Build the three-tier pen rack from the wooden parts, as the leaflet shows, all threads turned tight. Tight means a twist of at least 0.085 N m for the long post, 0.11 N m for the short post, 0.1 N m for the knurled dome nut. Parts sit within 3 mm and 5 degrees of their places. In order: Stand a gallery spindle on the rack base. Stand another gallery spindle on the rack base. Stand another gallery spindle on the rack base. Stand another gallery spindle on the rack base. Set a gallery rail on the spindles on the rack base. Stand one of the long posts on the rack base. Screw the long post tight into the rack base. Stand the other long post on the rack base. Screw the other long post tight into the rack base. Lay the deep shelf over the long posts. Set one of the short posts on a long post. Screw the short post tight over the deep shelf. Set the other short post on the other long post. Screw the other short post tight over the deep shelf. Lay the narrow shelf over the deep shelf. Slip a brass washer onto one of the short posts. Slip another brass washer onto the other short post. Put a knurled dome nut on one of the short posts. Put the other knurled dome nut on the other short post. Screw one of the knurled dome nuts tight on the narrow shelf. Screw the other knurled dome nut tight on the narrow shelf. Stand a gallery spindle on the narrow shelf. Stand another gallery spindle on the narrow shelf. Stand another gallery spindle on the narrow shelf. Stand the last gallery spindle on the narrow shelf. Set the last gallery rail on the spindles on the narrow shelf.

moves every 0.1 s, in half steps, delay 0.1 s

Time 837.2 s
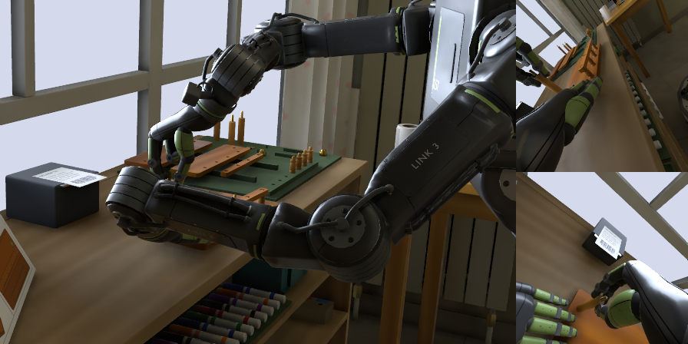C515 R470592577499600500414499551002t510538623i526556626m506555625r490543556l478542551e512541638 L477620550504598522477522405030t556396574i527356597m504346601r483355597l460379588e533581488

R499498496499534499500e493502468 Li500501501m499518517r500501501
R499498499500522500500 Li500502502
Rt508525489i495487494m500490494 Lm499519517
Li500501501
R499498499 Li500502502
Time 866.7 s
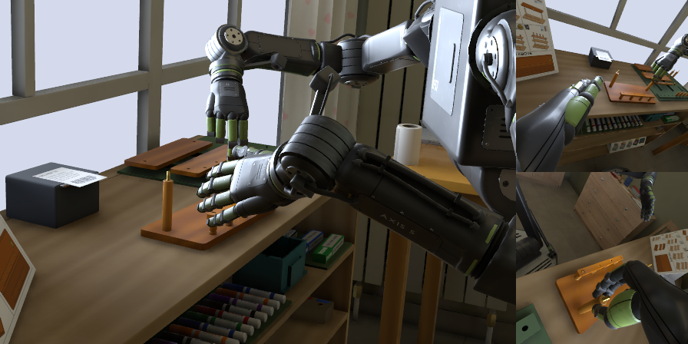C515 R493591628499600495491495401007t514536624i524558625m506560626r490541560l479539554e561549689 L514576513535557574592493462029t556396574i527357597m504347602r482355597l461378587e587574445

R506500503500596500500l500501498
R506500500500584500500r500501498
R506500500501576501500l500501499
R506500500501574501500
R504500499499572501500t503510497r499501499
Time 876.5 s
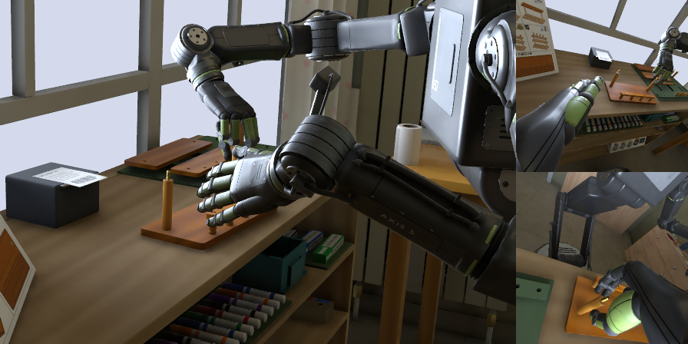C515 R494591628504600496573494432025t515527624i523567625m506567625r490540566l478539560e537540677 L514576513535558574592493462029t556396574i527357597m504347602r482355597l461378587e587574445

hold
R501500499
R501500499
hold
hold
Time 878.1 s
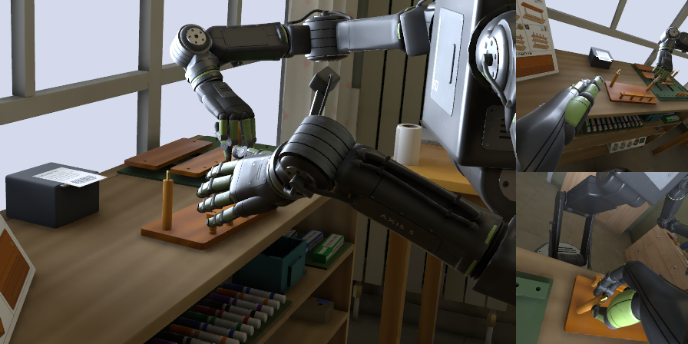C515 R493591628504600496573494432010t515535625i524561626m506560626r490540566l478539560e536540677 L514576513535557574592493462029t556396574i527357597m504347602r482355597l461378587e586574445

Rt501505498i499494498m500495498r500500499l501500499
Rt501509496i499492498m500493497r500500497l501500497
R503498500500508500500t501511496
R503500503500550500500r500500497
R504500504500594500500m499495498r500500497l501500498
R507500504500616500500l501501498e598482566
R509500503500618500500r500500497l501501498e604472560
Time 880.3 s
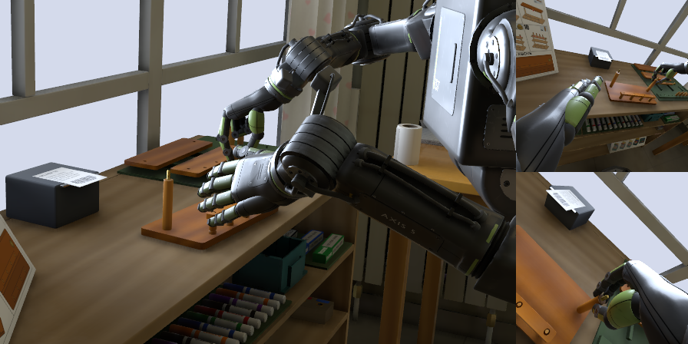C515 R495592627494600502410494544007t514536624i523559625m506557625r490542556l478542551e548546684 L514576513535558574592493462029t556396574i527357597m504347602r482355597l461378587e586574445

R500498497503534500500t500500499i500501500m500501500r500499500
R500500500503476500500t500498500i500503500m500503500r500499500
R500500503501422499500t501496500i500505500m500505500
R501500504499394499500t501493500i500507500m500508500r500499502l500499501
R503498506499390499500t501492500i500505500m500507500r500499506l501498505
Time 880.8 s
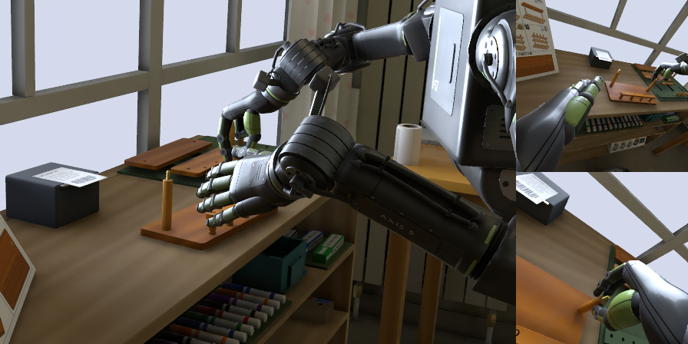C515 R495592627495600502406494533015t514532624i524563625m506561625r490542556l478542551e557542689 L514576513535557574592493462029t556396574i527357597m504347602r482355597l461378587e587574445

R501498504499398501500t501495500m500504500r500499505l500499504e585438539
R497498503499414501500l501498504
R497496503497426500500r500500502l501498503
R497498503497430500500m501500500r500500502l501499503
R497498503497432500500t500501500r500500502
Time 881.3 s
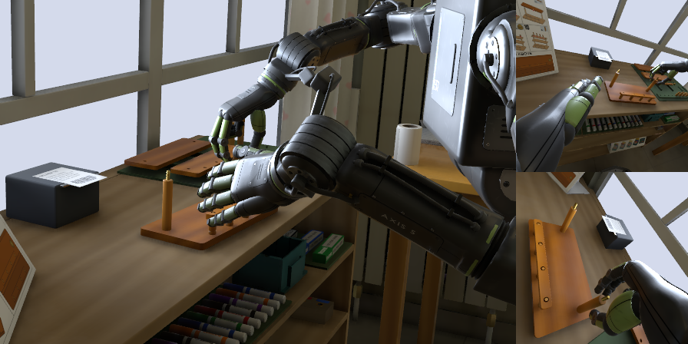C515 R495592628495600498415495448025t515526624i524567625m506567625r490541562l479538557e570532695 L514576513535557574592493462029t556396574i527357597m504347602r482355597l461378587e586574445

R497498503497434500500r500500502l500500502
R499498501499432501500r500500502
R500498500500428500500r500500502l500500501
R499498499500420500500r500500502
R499498499499414499500
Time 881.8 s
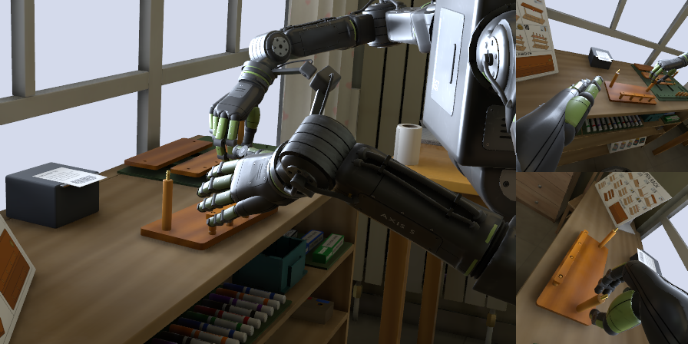C515 R494592628498600495457495410024t515527624i524567625m507567625r490541565l478539559e564534693 L514576513535558574592493462029t556396574i527357597m504347602r482355597l461378587e586574445

R499498499499404499500
R497498497500390500500e408522454
R497496497500382500500
R497496497500380500500i500499500m500499500e396502432
R499498499501410499500t500504500i500495500m500496500
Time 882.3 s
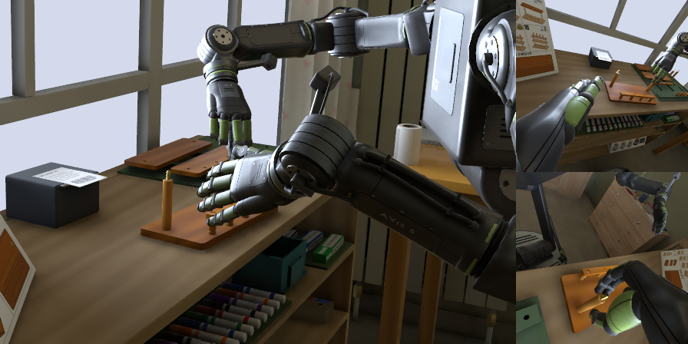C515 R494592628503600494550494413024t515527624i524567625m507567625r490541566l478539559e540539680 L514576513535558574592493462029t556396574i527357597m504347602r482355597l461378587e587574445

R500496500501458499500
Ri500495500m500495500
Rt500503500i500500499m500495500
Rt500503500i500501499m500495500
Ri500501500m499500500
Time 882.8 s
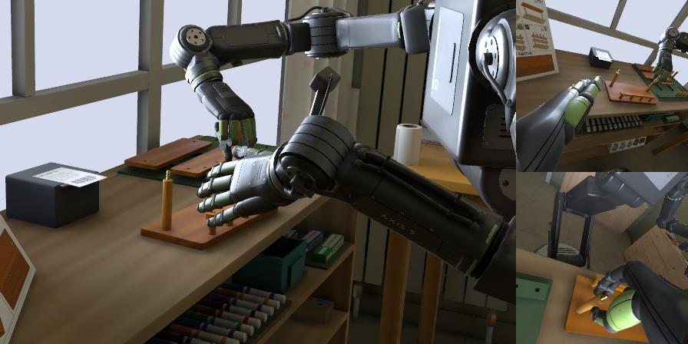C515 R494591628505600495573493432015t516532624i524563625m507561625r490541566l478539559e536538677 L514576513535558574592493462029t556396574i527357597m504347602r482355597l461378587e587574445

Rt499503501i500501501m500501500
Rt499503500i500501500
Rt500504500i500501500
Rt500506500
hold
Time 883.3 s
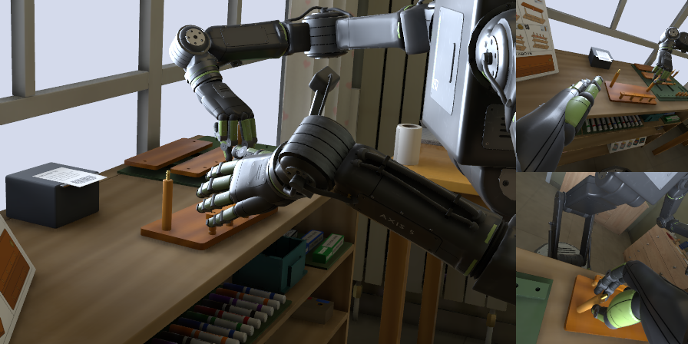C515 R493592628505600496573494432012t515536624i524565625m507562626r490541566l478539559e536538677 L514576513535557574592493462029t556396574i527357597m504347602r482355597l461378587e587574445

Rt500501500i500499500m500498500
Rt501504497i500497499m499496498r500500499l501501499
Rt501507497i499496499m499495498r500500497l501500497
Ri499496499
Rt501508498i499496499m500496499r500500497l501500497
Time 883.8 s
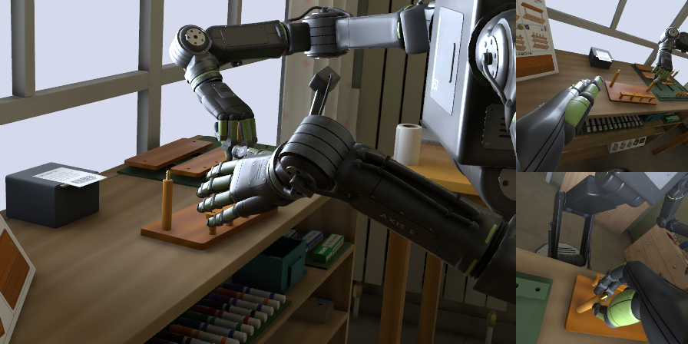C515 R493592628505600496573494432008t515538624i523564625m506560625r490540563l479539556e536538677 L514576513535557574592493462029t556396574i527357597m504347602r482355597l461378587e587574445

Rt501507498r500500497l501500497
hold
Rr500500497l500500498
Rr500500497l500501498
hold
R504498501
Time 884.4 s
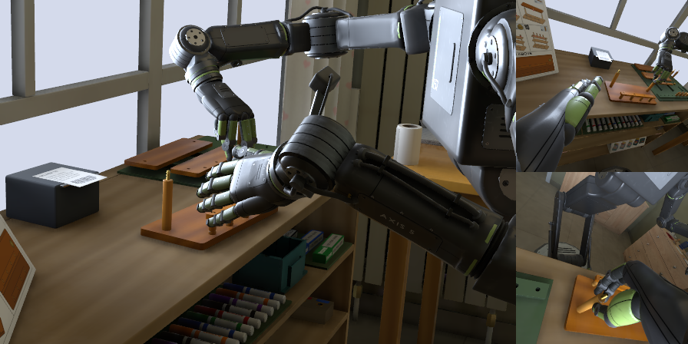C515 R493592628505600496573494432008t515538624i523564625m506560625r490540559l479540553e536538677 L514576513535557574592493462029t556396574i527357597m504347602r482355597l461378587e587574445

Rr500501498l500501499
hold
hold
R504498504501548501500r500501499l500501499
R506500506501598501500e578488560
R510500507500618500500
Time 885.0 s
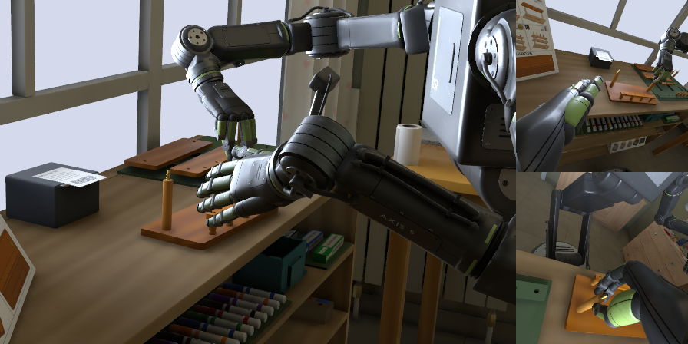C515 R493592628503600496555495416008t514539624i523564625m506559625r490542557l478541551e544537683 L513576513535557574592493462029t556396574i527357597m504347602r482355597l461378587e587574445

R510498507499618501500t501509497i500496499r499501499
R509500503499608501500t502510497i500495499m500496498
R507500501499594501500i499495499m500495498
R507500499500586500500t503509497
R507500499501576501500i498494498
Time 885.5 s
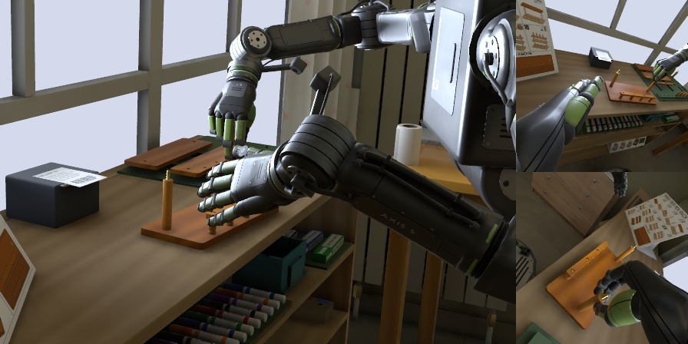C515 R495592629498600495462494408006t514540624i524564625m506559625r490542556l478542551e566533694 L514576513535558574592493462029t556396574i527357597m504347602r482355597l461378587e587574445

R506500497501568501500
R506500497499566501500
R506500497499566501500
R506500497500566500500
R504500496501566501500
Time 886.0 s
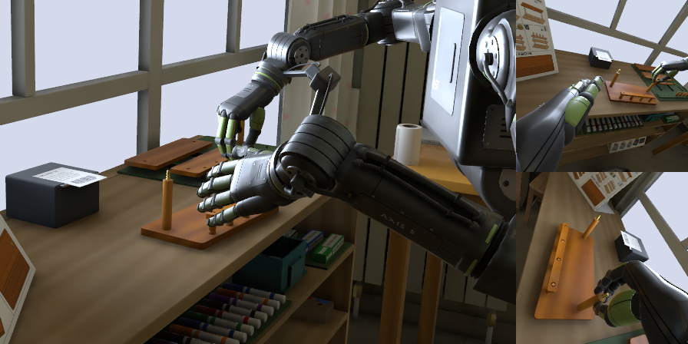C515 R496592629495600497415494448006t514540624i523564625m506558625r490542556l478542551e572531696 L514576513535558574592493462029t556396574i527357597m504347602r482355597l461378587e586574445

R503500494501570501500
R503500494501584501500e449540484
R501500493500600500500e413548465
R499500493501610501500e384548447
R499498493503612500500m500497499
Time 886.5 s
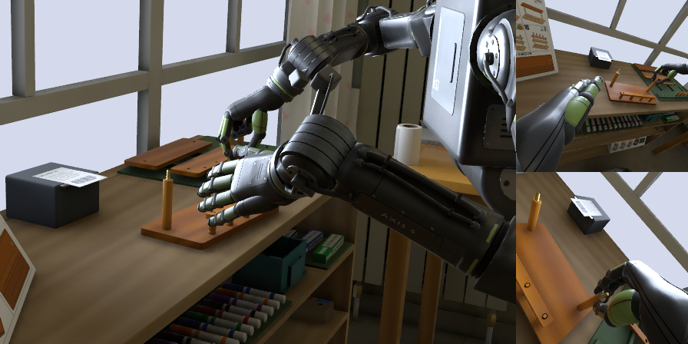C515 R497592627494600500403495522006t514540624i523564625m506558625r490542556l478542551e555540689 L514576513535558574592493462029t556396574i527357597m504347602r482355597l461378587e587574445

R500498494503584500500t501504499i500497500m500499500
R500498497503540500500t500501500i500501500m500501500
R500498500503482500500t500498500i500503500m500503500
R499498504501426499500t500496500i500505500m500505500
R499500504499398499500t501490500i500507500m500507500r500499502l500499502
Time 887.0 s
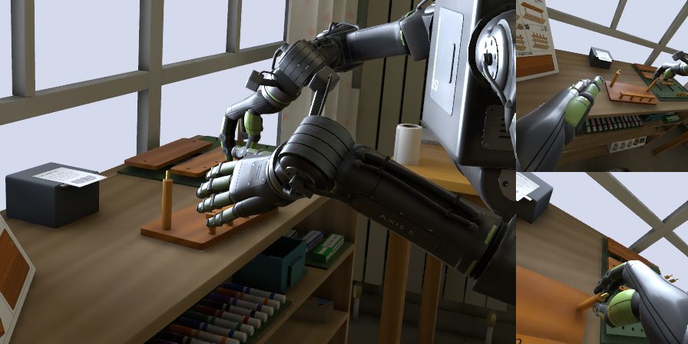C515 R496592627495600503415494553010t514538624i524566625m506560625r490542556l478542551e550543686 L514576513535557574592493462029t556396574i527357597m504347602r482355597l461378587e586574445

R501498504499392499500t501488500i500504500m500506500r500499504l500499503e612460554
R500498503499398499500t501492500i500499500r501497505l501497504
R499498504499412501500i500496500r500499506l501499505
R497496503497424503500l500500503
R499498501497430500500r500501503l500500503
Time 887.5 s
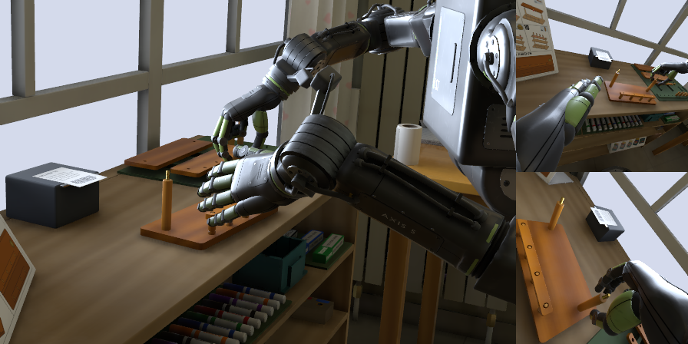C515 R496592628495600499406495467026t515527624i524568625m506567625r490540562l479539556e570534695 L514576513535558574592493462029t556396574i527357597m504347602r482355597l461378587e587574445

R497498500497432500500r500500502
R496496501497434500500r500500502l501499502
R497498503499434499500
R497498500500430500500
R499496499499420501500l500500501
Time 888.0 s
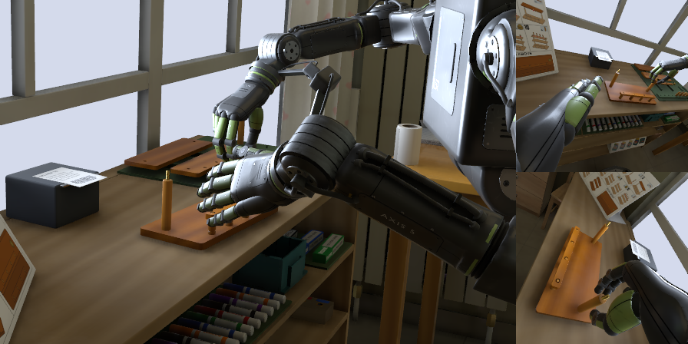C515 R495592628497600496442495419025t515527624i524567625m506567625r490540566l479539559e568534694 L514576513535558574592493462029t556396574i527357597m504347602r482355597l461378587e587574445

R499496499497412500500
R499498499499402499500
R499498499500390500500e405526454
R499498499500408500500t500504500i500496500m500496500
R499498499500452500500
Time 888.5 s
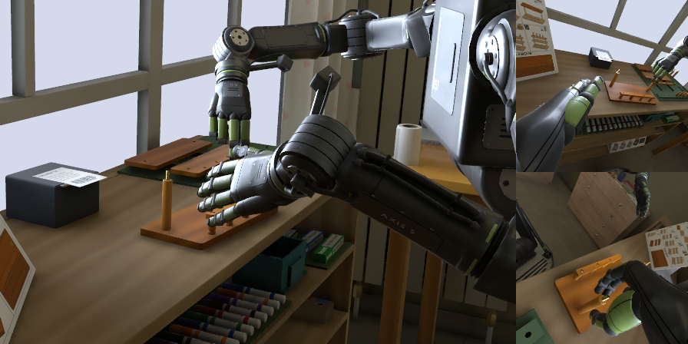C515 R494591628501600494525494403025t515527624i524567625m506567625r490540566l479539560e549541686 L514576513535558574592493462029t556396574i527357597m504347602r482355597l461378587e587574445

R503498500i500496500m500496500
Rt500503500i500495500m500496500
Rt500503500m500496500
Ri500495500m500496500
Rt500503500i500495500m501500500
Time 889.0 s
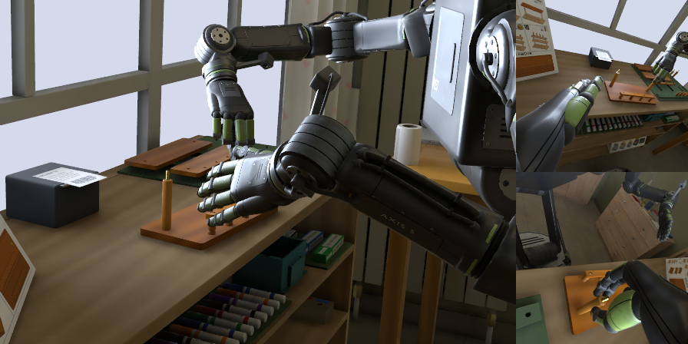C515 R494591628502600494537494407013t515532624i524560625m506561625r490540566l479539560e547541685 L514576513535558574592493462029t556396574i527357597m504347602r482355597l461378587e587574445

Rt500503500i500499500
Rt500503501i500501500m500501500
Rt500501500
Rt500502499i499495499m500497499l500500499
Rt501506497i499492498m500495498r500500497l501500498
Rl501500497
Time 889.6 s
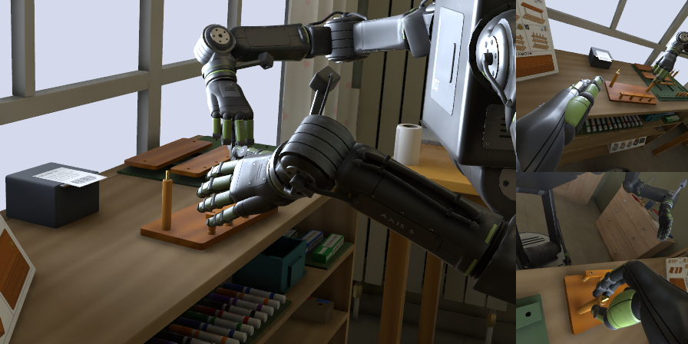C515 R494591628502600494537494407009t515535624i524558626m506560625r490540565l479539559e547541685 L514576513535558574592493462029t556396574i527357597m504347602r482355597l461378587e587574445

Rt500506498r500500497
Rr500500497l501500497
Rr500500497
Rl501501498
R503498500500526500500t501507498i499496499r500500497l500500498
R503500500500574500500
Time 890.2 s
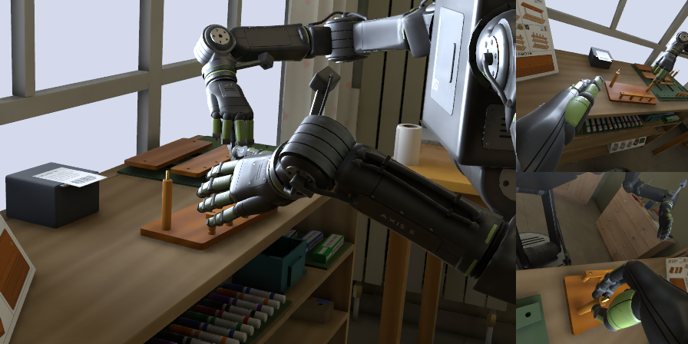C515 R494592628502600494530494405008t515535624i524556625m506559625r490540560l479539554e549541686 L514576513535557574592493462029t556396574i527357597m504347602r482355597l461378587e587574445

R504500501501600501500m500497499r500501497l500501498
R504500501501600501500
R503500500500592500500t502508498i498495498m500495499
R503500500500582500500t502509498i498494498m500495498r500501499l500501499
R503500500501574501500
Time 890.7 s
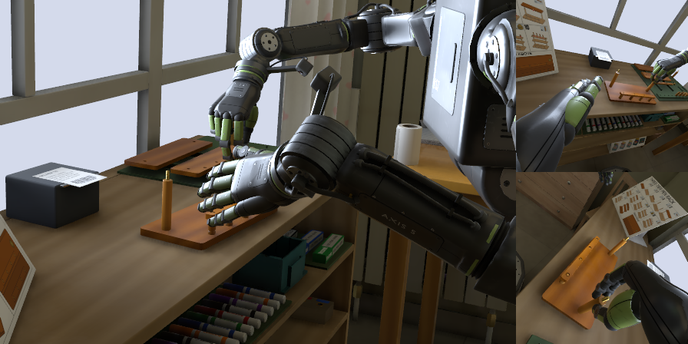C515 R495591628497600495448495415007t515536624i524556626m507560625r490541557l479541552e567535694 L514576513535557574592493462029t556396574i527357597m504347602r482355597l461378587e587574445

R503502500501568501500t502509497
R503502500499568501500m499495498r499501499l500501499
R503502500500568500500
R503500500500568500500
R500500500501570501500e480530492
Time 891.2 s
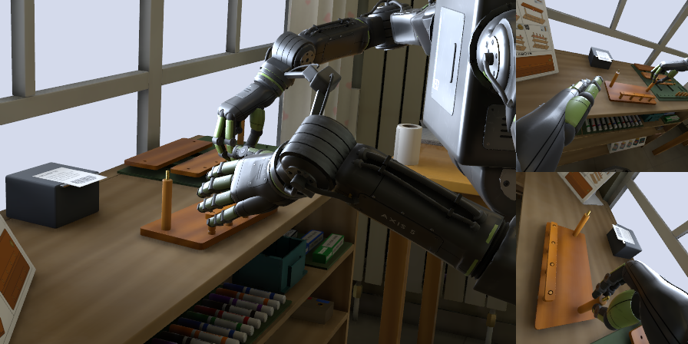C515 R495592627495600498406494467007t515536623i524557626m506560625r490542556l478542551e570534695 L514576513535558574592493462029t556396574i527357597m504347602r482355597l461378587e587574445

R500502500501582501500
R499500499500598500500
R499500499501608499500e395550450
R499500499503612500500
R500498500504594501500t501505499i499496499m500497499e403544433
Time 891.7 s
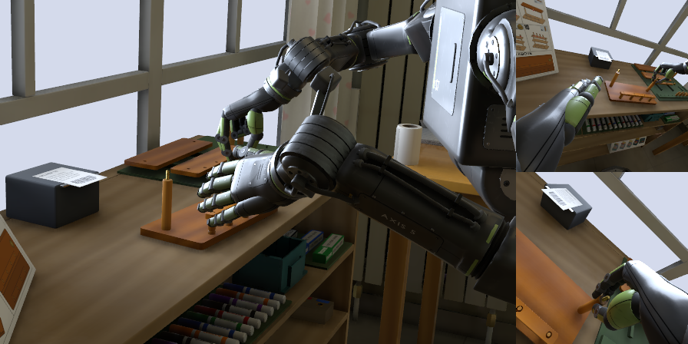C515 R495592627494600502412494547007t515536623i524556626m506559625r490542556l478542551e551548685 L514576513535558574592493462029t556396574i527357597m504347602r482355597l461378587e586574445

R500498500503550500500t500501500i500499500m500501500
R501498501501496499500t500498500i500502500m500502500
R503500503500442497500t500497500i500505500m500504500
R503500506500410497500t501493500i501512500m500507500r500499502l500499501
R503500506500398500500t500492500i500510500l500498504
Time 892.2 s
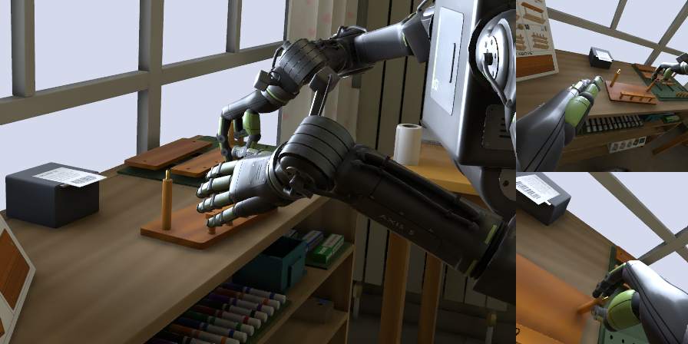C515 R495592627495600502406495534016t515532624i524561626m506564625r490542556l478542551e554545687 L514576513535557574592493462029t556396574i527357597m504347602r482355597l461378587e587574445

R503498503499398501500t500495500i500506499m500503500r500498506l501497504
R501498501497408500500r500499504l501499505
R500496503499416499500i499499500e548458519
R499496501497424500500r500500502l500500503
R497496503497430500500r500500502l500499502
